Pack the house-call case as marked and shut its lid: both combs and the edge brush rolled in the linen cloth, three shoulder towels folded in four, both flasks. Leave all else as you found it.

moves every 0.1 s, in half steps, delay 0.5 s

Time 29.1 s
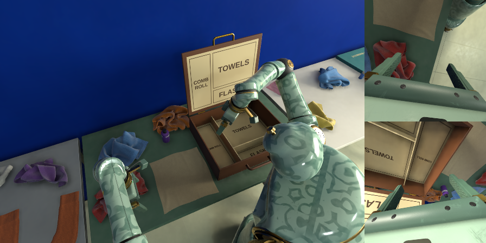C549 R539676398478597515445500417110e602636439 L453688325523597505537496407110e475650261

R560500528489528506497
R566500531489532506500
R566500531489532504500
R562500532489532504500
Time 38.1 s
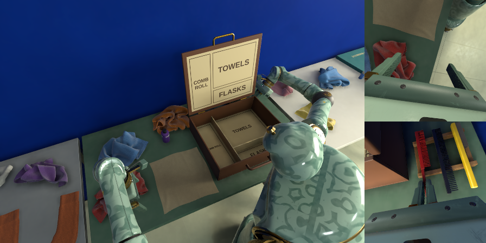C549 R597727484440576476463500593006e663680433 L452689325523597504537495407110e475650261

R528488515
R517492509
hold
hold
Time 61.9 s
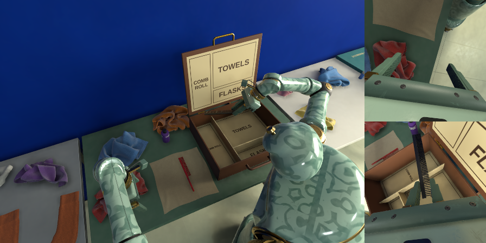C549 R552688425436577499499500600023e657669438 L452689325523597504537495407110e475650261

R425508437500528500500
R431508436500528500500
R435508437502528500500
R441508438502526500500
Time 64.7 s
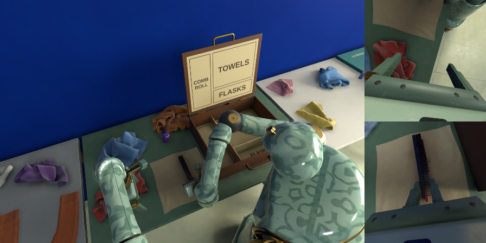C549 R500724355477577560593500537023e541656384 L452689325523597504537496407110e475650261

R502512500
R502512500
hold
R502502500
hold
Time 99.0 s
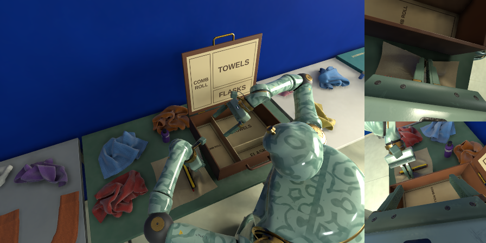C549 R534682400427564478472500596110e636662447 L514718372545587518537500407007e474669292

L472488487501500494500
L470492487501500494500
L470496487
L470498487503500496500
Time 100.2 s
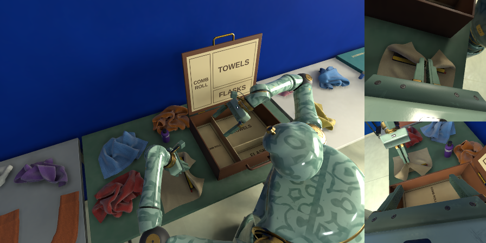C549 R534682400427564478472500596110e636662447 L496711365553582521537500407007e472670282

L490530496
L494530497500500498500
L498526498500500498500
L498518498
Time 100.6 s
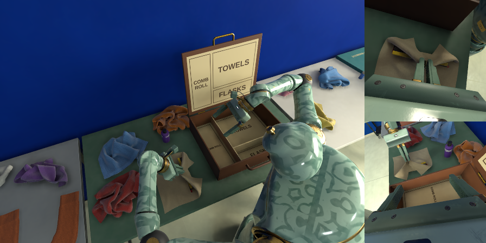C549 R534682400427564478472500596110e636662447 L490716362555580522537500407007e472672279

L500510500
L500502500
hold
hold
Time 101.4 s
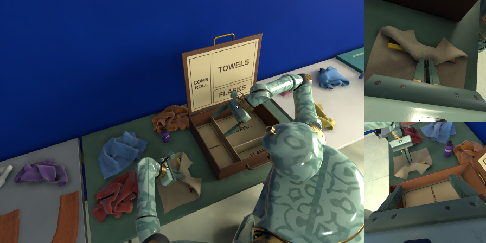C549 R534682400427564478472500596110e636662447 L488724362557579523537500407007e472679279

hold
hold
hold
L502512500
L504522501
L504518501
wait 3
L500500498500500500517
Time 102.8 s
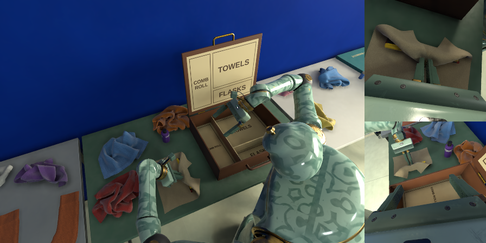C549 R534682400427564478472500596110e636662447 L488727362557579523537500407007e472680279

hold
L494482497500500502500
L487464494497500506500
L483448491496500510500
L487446490496500512500e499452496
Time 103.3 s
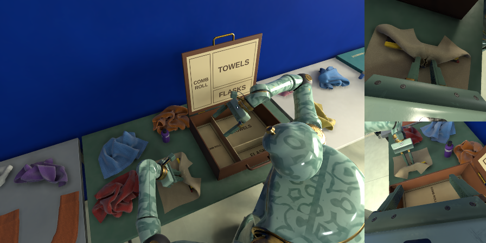C549 R534682400427564478472500596110e636662447 L488727362557579523537500407024e472681279

L504456490494500513500
L520472491493500517500
L542484492493500519500
L562486494493500519500
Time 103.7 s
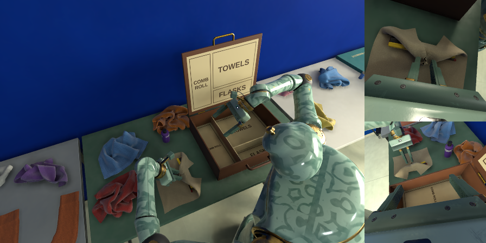C549 R534682400427564478472500596110e636662447 L486723361555580522537500407024e472678279

L572490493491500519500
L572496491491500519500
L564510494493502519500
L554522494493502517500
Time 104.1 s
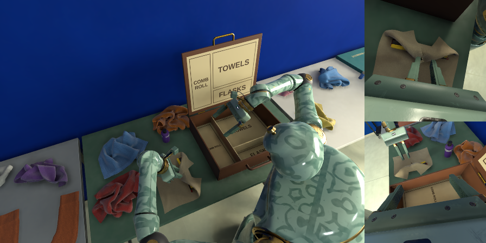C549 R534682400427564478471500596110e636662447 L488715359545587518537500407024e472669278

L539528496494500513500
L527526496496500510500
L514514498
hold
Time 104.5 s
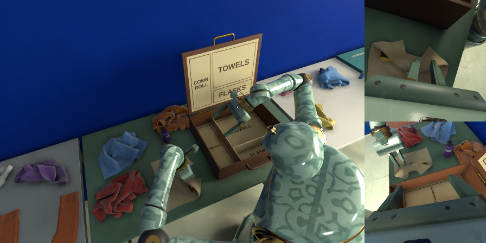C549 R534682400427564478471500596110e636662447 L503714358532594513537500407024e472663279

L500500500500500500500
hold
L500502498
L502510498
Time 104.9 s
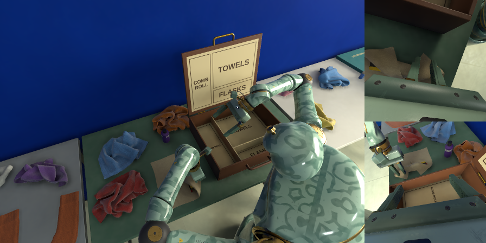C549 R534682400427564478472500596110e636662447 L510719357523597509537500407024e473661284

L506522499
L508532499
L507536497
L504532499
L502524498
L502514498
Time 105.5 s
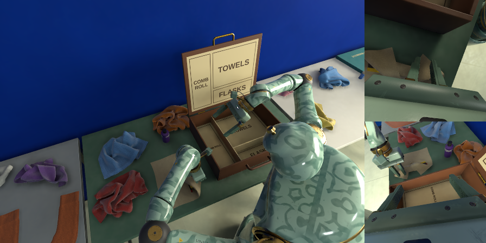C549 R534682400427564478472500596110e636662447 L511720357523597509537500407024e473662284

L500508498
L500506500500500500497
hold
hold
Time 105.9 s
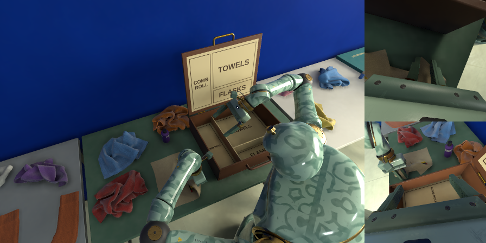C549 R534682400427564478472500596110e636662447 L512728357523597509537500407024e473667285

hold
hold
L500506500500500500497
hold
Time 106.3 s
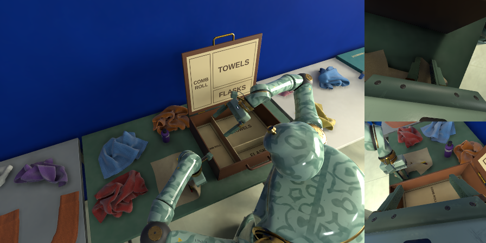C549 R534682400427564478472500596110e636662447 L512729357523597509537500407022e473668285

hold
hold
L500506498500500502495
hold
L500506498500500500500
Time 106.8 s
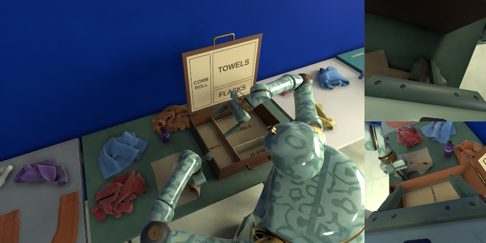C549 R534682400427564478472500596110e636662447 L512729357523597509537500407018e473668285

hold
L500506500500500500496
hold
hold
hold
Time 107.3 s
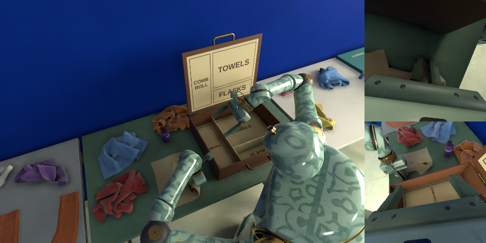C549 R534682400427564478472500596110e636662447 L512729357523597509537500407014e473668285

L500506498500500500497
hold
L500506498500500500504
hold
L500506498498500500495
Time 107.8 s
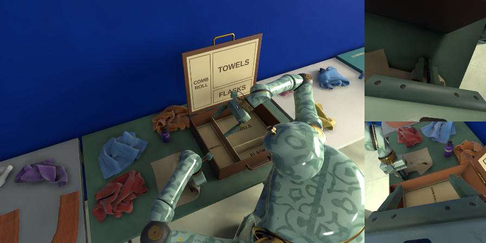C549 R534682400427564478472500596110e636662447 L512729357523597509537500407009e473668285

hold
L500506500500500500500
hold
hold
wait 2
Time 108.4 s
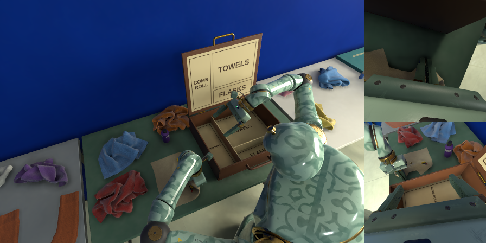C549 R534682400427564478472500596110e636662447 L512729357523597509537500407002e473668285

hold
L500500498
L498490498
L495476495500500498500
L493466493501500496500
L491464491503498496500
L492466489503496494500
L490466486503494492500
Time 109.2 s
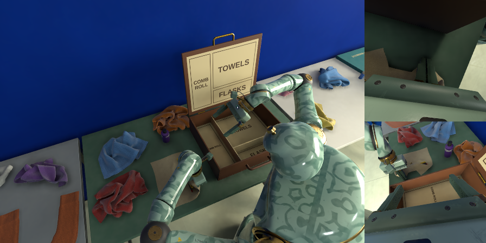C549 R534682400427564478472500596110e636662447 L512729357523597509537500407002e473668285

L486466486503494492500
L484472483503492492500
L483480481504492490500
L481488479504490488500
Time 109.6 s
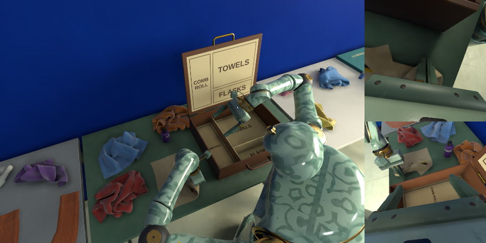C549 R534682400427564478472500596110e636662447 L510722355525596511538501408002e473665282

L479494476506488487500e500506451
L478496474506488487500e500510447
L478496474506488489500e502514450
L477500476506488489500e504518452
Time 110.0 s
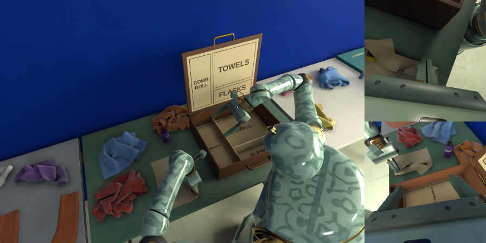C549 R534682400427564478472500596110e636662447 L507716352530594515543501410001e472663275

L479506476506490489500e505518454
L481516477508490491500
L483522479508488491500
L485524481506488491500
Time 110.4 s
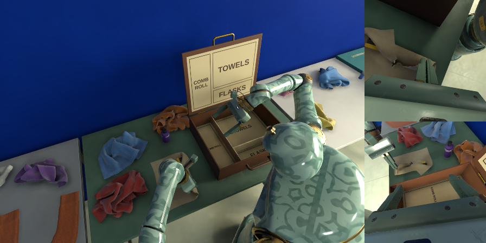C549 R534682400427564478472500596110e636662447 L502714347537590522551500414001e472664265

L486524484506488491500
L490528488508490491500
L492528489508490491500
L493524491507492493500
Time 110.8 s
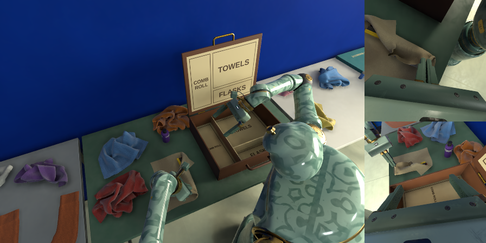C549 R534682400427564478471500596110e636662447 L498717342542586530557500418001e473669255

L497518493505494497500
L498510498
hold
hold
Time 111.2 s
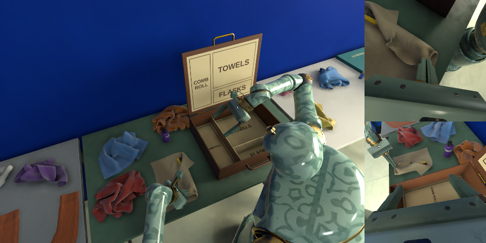C549 R534682400427564478472500596110e636662447 L495723339545581537564500423001e475674247

L502498500500500498500
hold
L500500498
hold
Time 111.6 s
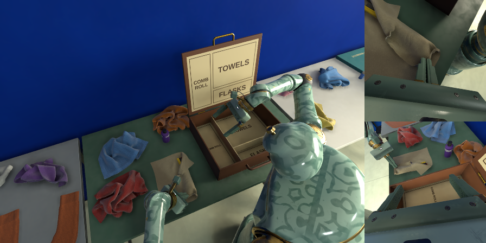C549 R534682400427564478472500596110e636662447 L494726338546579541567500425001e476677244

L498504489
L495510481
L495508483
hold
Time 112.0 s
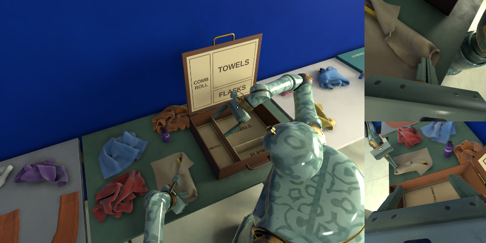C549 R534682400427564478472500596110e636662447 L494726338547578541567500425001e476677244

hold
hold
L500498498500500500521
hold
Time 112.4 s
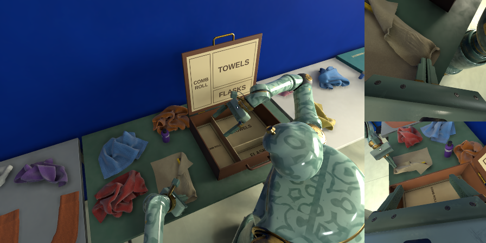C549 R534682400427564478471500596110e636662447 L494727335547578541567500425001e477678242

hold
L502500500
hold
hold
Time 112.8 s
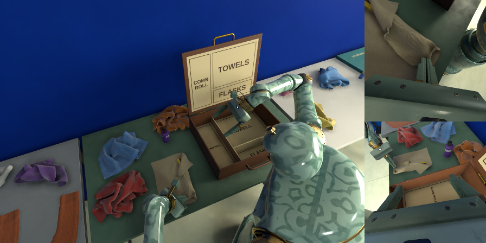C549 R534682400427564478472500596110e636662447 L493727335547578541567500425004e477678241

L500496500
L496480499499504504500
L492462501497506506500
L491450505492510509500
L492446511490514511500
L496458524490516513500
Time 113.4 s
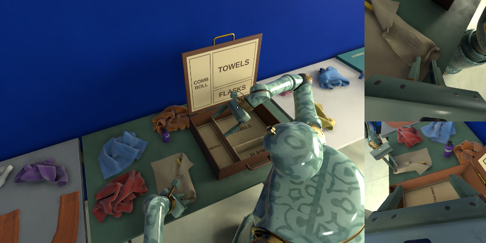C549 R534682400427564478472500596110e636662447 L493727335547578541567499425022e477678241

L501476535492518513500e484470560
L510486550492518513500
L516488563494518515500
L523492573494518515500
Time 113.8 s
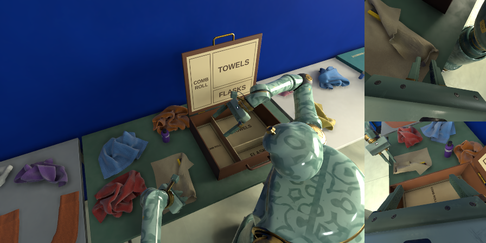C549 R534682400427564478472500596110e636662447 L492719336545582536562500422022e476674244

L524494577492518513500
L525496575492516513500
L521498572494514513500
L520504568496510514500
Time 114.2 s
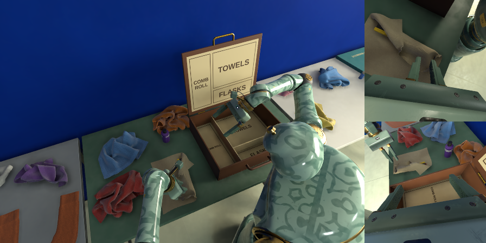C549 R534682400427564478472500596110e636662447 L492714345541588524551500414022e473668257

L516512565498504512500
L514524563498500512500
L513530561496498510500e522504564
L508528550499498508500e520502554
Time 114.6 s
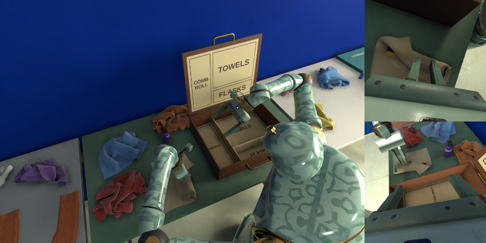C549 R534682400427565478472500596110e636662447 L497713361534593514540499408022e472664279

L506522535499498506500
L503510517501500504500
hold
hold
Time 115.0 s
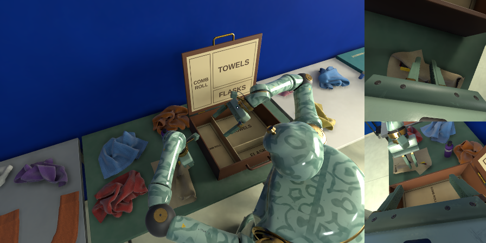C549 R534682400427565478472500596110e636662447 L500717375527596510536499407022e476663296

hold
L502510498
L505520497
L505530497
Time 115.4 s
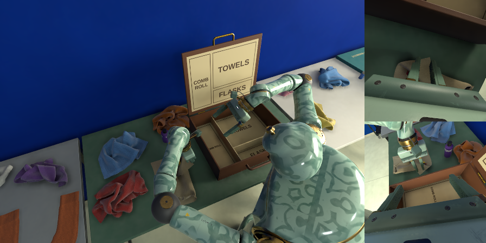C549 R534682400427564478472500596110e635662447 L501721381523597509537500407022e480664305

L507532497
L505528497
L502520498
L500512500
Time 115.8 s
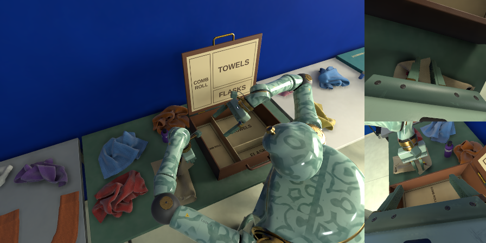C549 R534682400427564478472500596110e636662447 L501722381523597509537500407022e480664305

L500506500
hold
hold
L500506500500500500497
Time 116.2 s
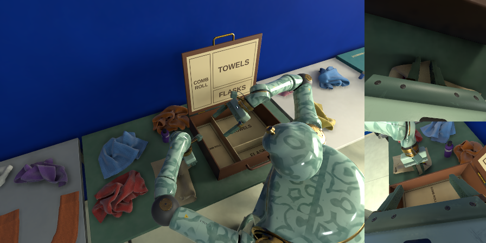C549 R534682400427564478472500596110e636662447 L502729381523597509537500407022e479668305

hold
L500506498500500500497
hold
L500506500500500500497
hold
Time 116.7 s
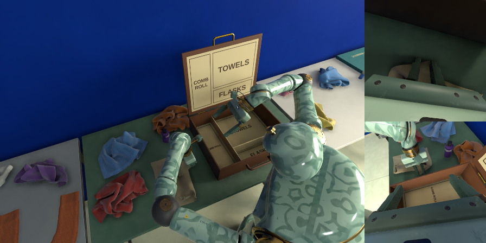C549 R534682400427564478472500596110e636662447 L502729381523597509537500407023e479669305

L500506500500500500496
hold
L502506498500500500497
hold
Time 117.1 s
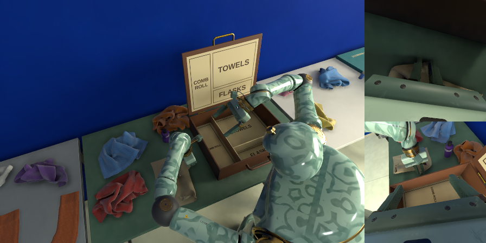C549 R534682400427564478472500596110e636662447 L502729381523597509537500407014e479669305

hold
hold
L500506498498500500495
hold
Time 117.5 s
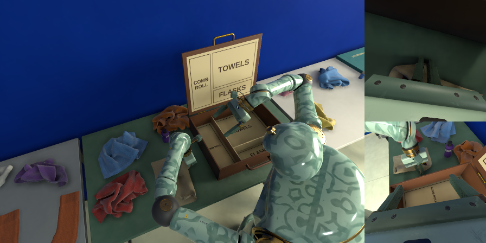C549 R534682400427564478472500596110e636662447 L502729381523597509537500407005e479669305

hold
hold
hold
hold
hold
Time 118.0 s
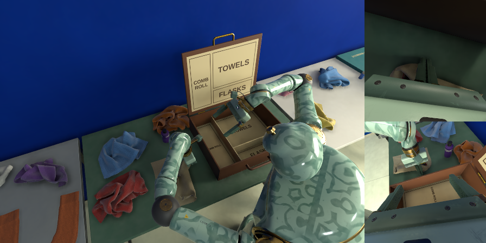C549 R534682400427564478472500596110e636662447 L502729381523597509537500407002e479669305

hold
L500498500
L498490500500498500500
L494476501502498498500
L490464500502498498500
L486462500501498496500
L484466499501496494500
L482466501503496494500
L479466503503496492500
L477472504503496492500
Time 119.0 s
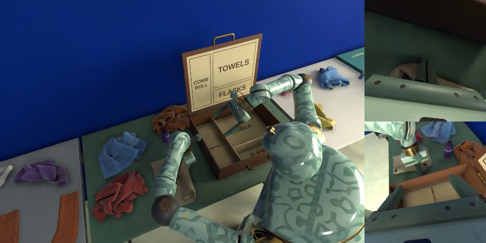C549 R534682400427564478472500596110e635662447 L501727381524597510538500407002e479668304

L475482504503496492500
L471488505503496492500
L467492505506494491500
L465496506506494491500
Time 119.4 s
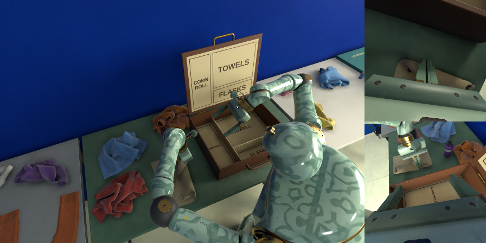C549 R534682400427564478472500596110e636662447 L498719381527596512540500408002e479665303

L463498506505494493500
L467504507505494493500
L468508507505492493500
L470516507506492491500
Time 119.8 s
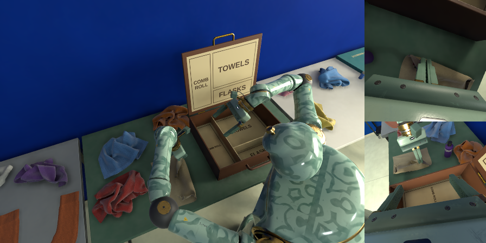C549 R534682400427564478472500596110e636662447 L492715382532594515543500410002e478665302

L472524508504494490500
L477526506503496492500
L479526505505496495500
L481528505505496495500
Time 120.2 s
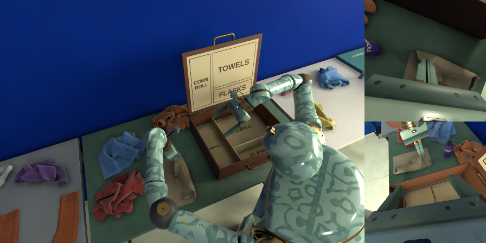C549 R534682400427564478472500596110e636662447 L484715384537591520547500412002e478668302

L485532504503496494500
L489526502503498496500
L494518501502498498500
L498508500
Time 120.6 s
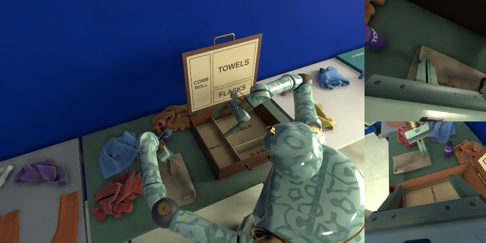C549 R534682400427564478472500596110e636662447 L478719386543587524550499414002e479673304

hold
L500500500
hold
hold
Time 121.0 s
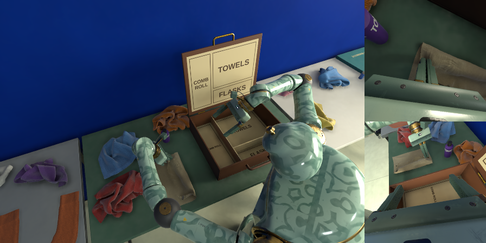C549 R534682400427564478472500596110e635662447 L475725387545585527552499415002e480677306

L500500498500500500520
hold
hold
L502498500
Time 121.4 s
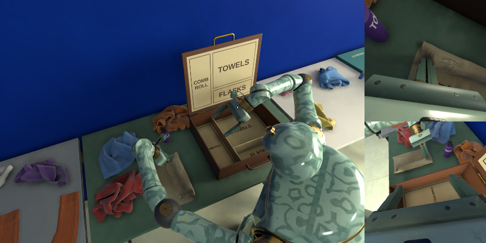C549 R534682400427564478472500596110e635662447 L474727387545585528553500415002e480678306

hold
hold
hold
L499480492500496502503
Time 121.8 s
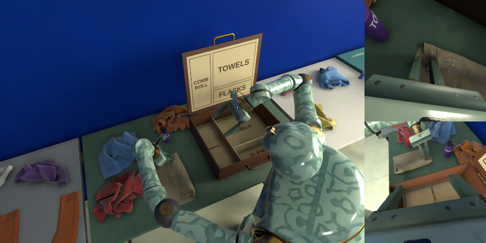C549 R534682400427564478472500596110e636662447 L474727387546585528553500415022e480678306

L497462483497492506509
L496448475494488509500
L500444472490484511504
L507454471486480512500
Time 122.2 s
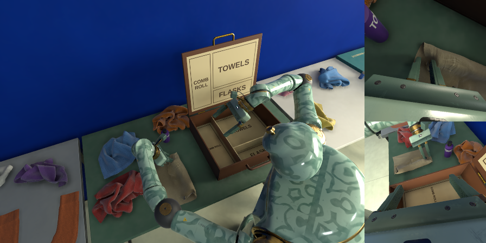C549 R534682400427564478472500596110e636662447 L475727387545585528553500415022e480678306

L511468469484476514503
L517474468481476515500
L521476469479476515504
L525478472479476515500
